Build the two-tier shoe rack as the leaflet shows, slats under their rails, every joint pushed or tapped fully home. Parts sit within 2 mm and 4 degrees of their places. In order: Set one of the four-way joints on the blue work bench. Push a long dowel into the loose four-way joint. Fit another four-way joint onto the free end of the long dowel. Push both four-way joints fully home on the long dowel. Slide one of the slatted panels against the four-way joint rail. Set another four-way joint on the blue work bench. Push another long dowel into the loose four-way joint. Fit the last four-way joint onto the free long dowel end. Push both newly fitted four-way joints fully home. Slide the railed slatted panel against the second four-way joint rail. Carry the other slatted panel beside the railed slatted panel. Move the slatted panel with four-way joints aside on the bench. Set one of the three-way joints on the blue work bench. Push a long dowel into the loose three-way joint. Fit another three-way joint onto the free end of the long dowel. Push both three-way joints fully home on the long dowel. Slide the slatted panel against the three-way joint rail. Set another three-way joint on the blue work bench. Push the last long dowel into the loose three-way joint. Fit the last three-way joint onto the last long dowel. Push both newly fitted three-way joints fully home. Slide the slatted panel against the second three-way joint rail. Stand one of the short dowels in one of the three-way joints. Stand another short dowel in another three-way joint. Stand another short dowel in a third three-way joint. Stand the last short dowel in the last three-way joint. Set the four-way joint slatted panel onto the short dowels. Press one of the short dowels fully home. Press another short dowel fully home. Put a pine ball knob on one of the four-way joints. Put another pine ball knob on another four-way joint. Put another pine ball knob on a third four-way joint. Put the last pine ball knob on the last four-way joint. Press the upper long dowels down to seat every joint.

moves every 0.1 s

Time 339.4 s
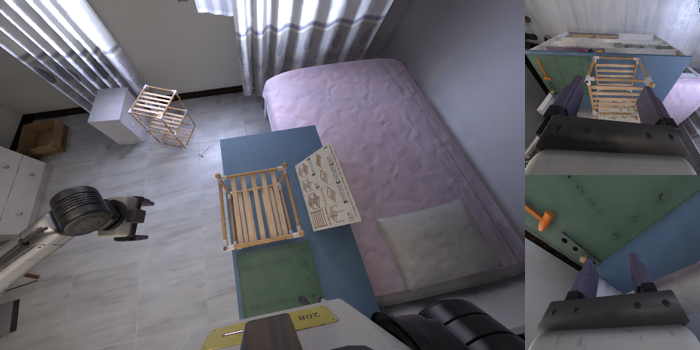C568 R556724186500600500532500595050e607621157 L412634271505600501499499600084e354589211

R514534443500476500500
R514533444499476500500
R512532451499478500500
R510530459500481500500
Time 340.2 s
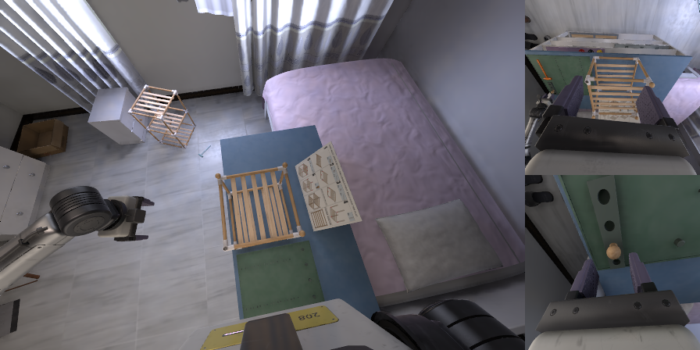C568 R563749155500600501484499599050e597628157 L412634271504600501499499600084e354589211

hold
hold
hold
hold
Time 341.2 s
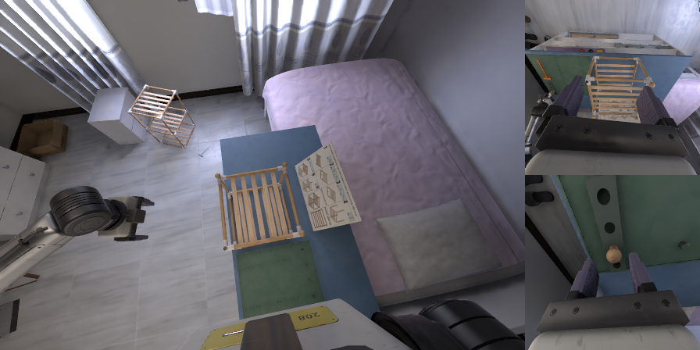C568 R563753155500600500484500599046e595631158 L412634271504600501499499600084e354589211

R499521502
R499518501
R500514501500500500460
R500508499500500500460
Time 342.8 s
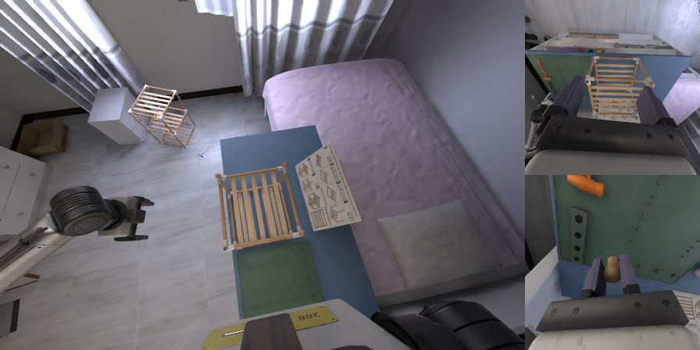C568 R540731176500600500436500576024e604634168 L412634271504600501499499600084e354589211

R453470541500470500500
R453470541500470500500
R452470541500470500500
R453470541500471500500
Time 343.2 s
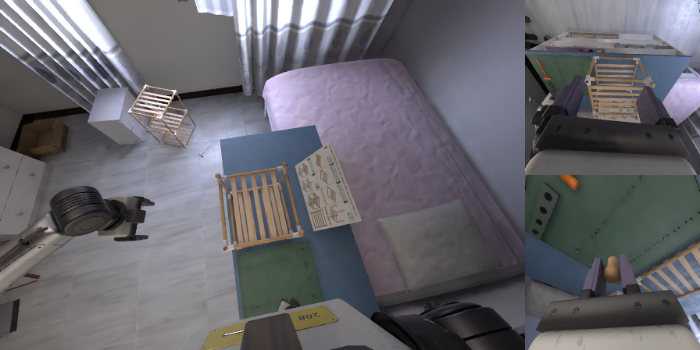C568 R521718194501600500409500541024e597645180 L412634271504600501499499600084e354589211

R453470540500471500500
R454470540500470500500
R453470541499470500500
R453471541499471500500
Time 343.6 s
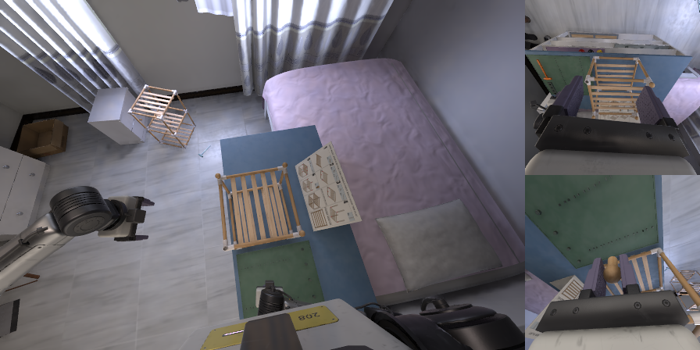C568 R501705211501600500400501498024e581656196 L412634271504600501499499600084e354589211

R453470540500471500500e453515544
R454470539500471500500e452510545
R454470540500471500500e451506548
R454471541500471500500e450501550
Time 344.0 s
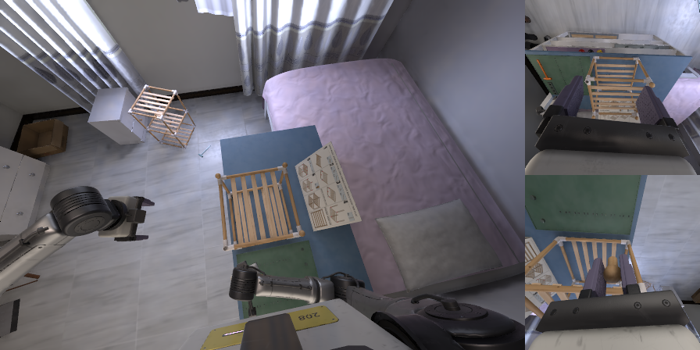C568 R482692229501600500410501456024e561661217 L412634271504600501499499600084e354589211

R455471539499471501500e451495550
R458474536499474501500e456490545
R464480532500477500500e463486545
R474493523500483500500e476486541
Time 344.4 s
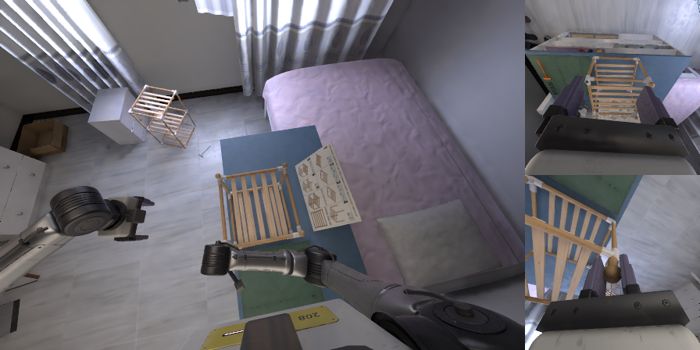C568 R464681245501600500434500425024e542658238 L412634271504600501499499600084e354589211

R483504515500490501500e488489533
R493506506500495501500
hold
R500500499500500500500
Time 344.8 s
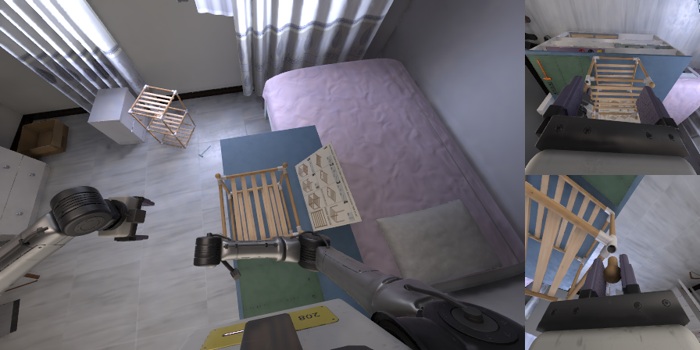C568 R460682249500600500442500419024e539655246 L412634271504600501499499600084e354589211

R500500500
hold
hold
hold
R501504500495500504500e508500506
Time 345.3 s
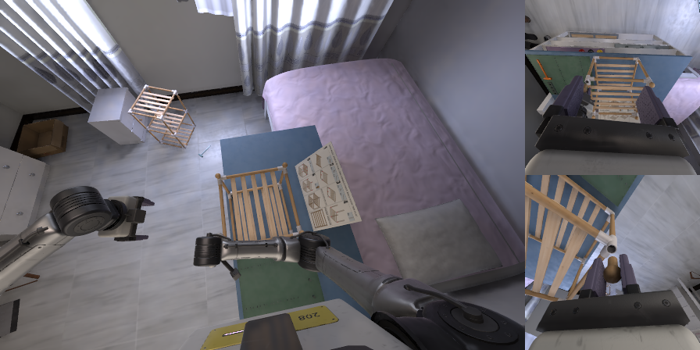C568 R460682249500600500442500419024e539655246 L412634271505600501499499600084e354589211

R501508500489500507500e515500511
R503509502487500508500
R502509501487500509500
R502510500486500509500
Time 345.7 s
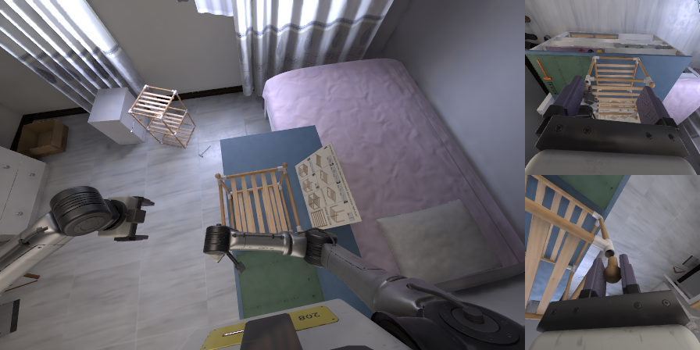C568 R461686249489598483443479420024e546655249 L412634271505600501499499600084e354589211

R501510501487500508500
R501508501492500505500
R500505500
R500503502
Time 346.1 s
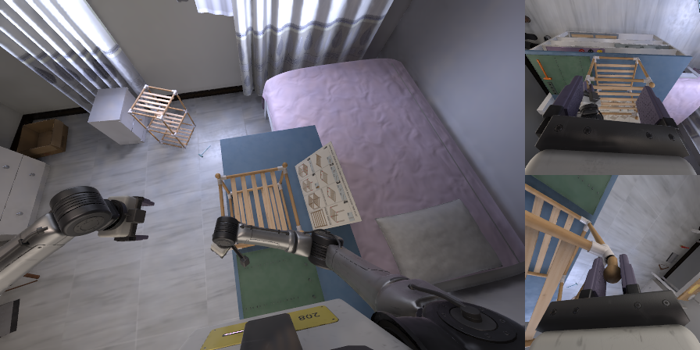C568 R461689249481594471445465424024e549656247 L412634271505600501499499600084e354589211

R501501503
R503500503
R504500502501500500500
R502501501505500497500
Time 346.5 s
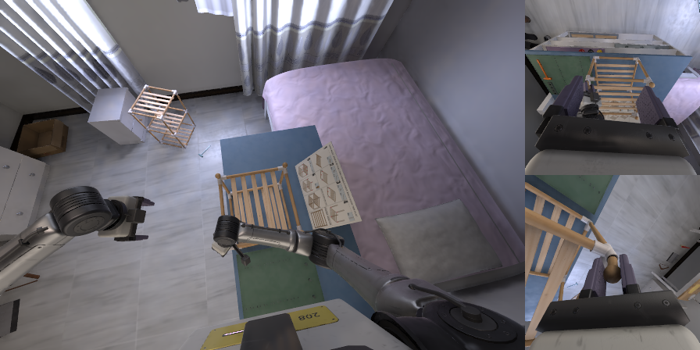C568 R462690250481594472445466424024e550656248 L412634271505600501499499600084e354589211

R499502501509500494500
R497502499512500492500
R498502498513500491500
R498502497514500490500
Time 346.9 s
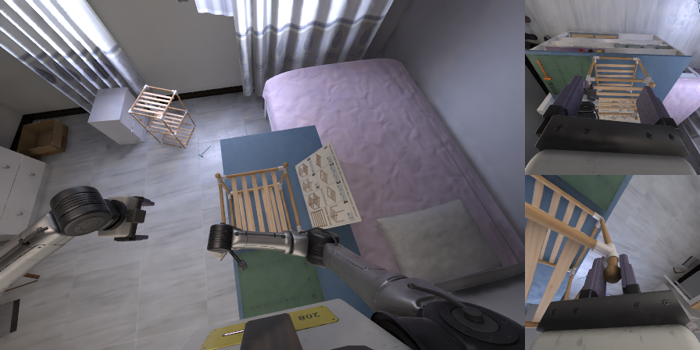C568 R461691250492599487443485420024e546655249 L412634271504600501499499600084e354589211

R498502497513500491500
R498501498508500495500
R500501499
hold
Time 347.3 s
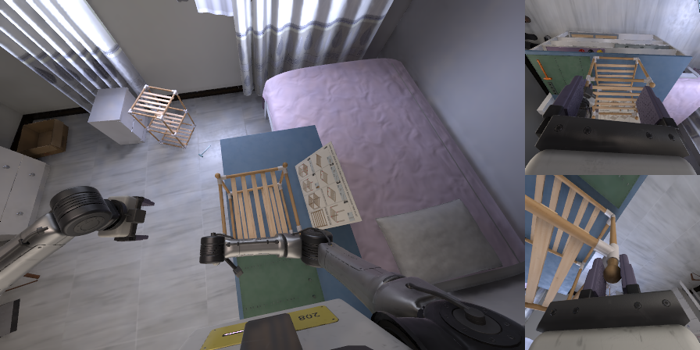C568 R461691249500600499442500419024e542654250 L412634271504600501499499600084e354589211

hold
hold
hold
R500500499
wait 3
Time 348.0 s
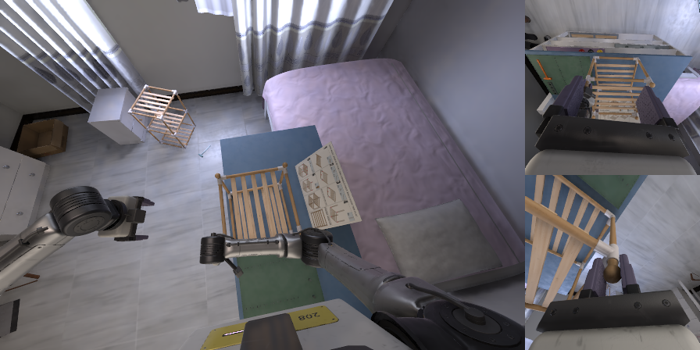C568 R461691249500600499442499419024e542654249 L412634271505600501499499600084e354589211

R500505499
R500510499
R500512499
R499511500
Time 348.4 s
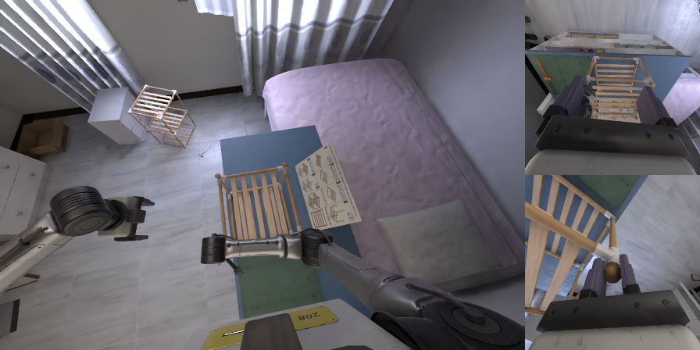C568 R461695249500600499442499419024e542654249 L412634271504600501499499600084e354589211

R500507500
hold
hold
hold
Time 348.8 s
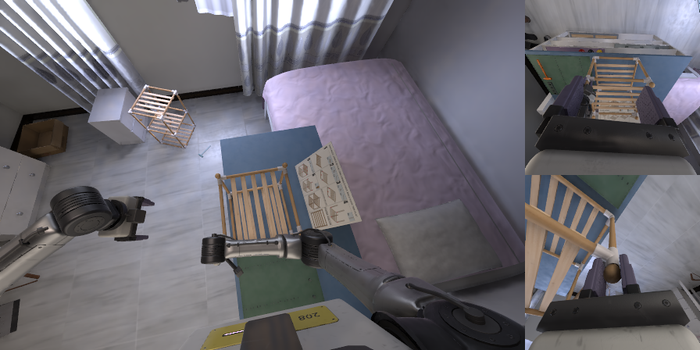C568 R460695249500600499442499419024e542654249 L412634271504600501499499600084e354589211

R500500500500500500500
hold
hold
hold
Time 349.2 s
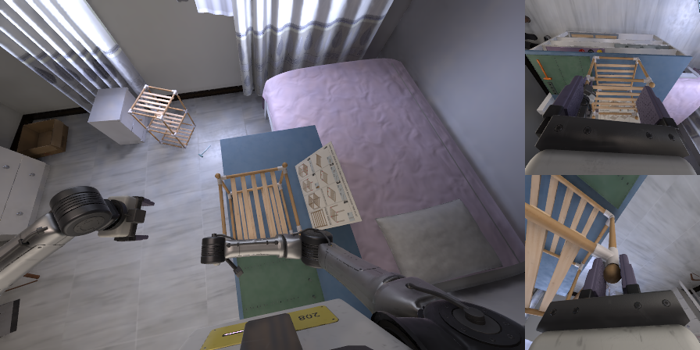C568 R460695249500600499442499419024e542654249 L412634271505600501499499600084e354589211

R500500500500500500518
R501503500
R501505500500500499500
R501505500
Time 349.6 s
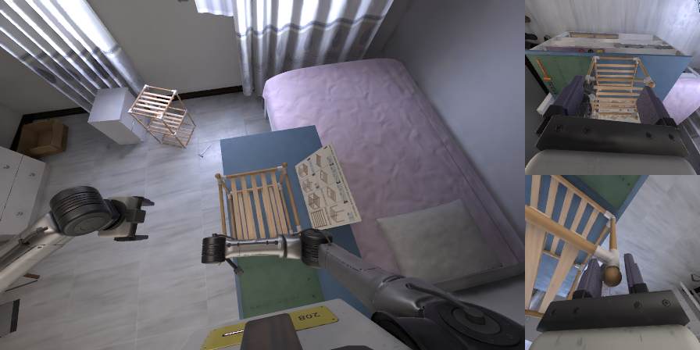C568 R461696249501600499442500419041e542654249 L412634271505600501499499600084e354589211

hold
hold
hold
hold
R500485500
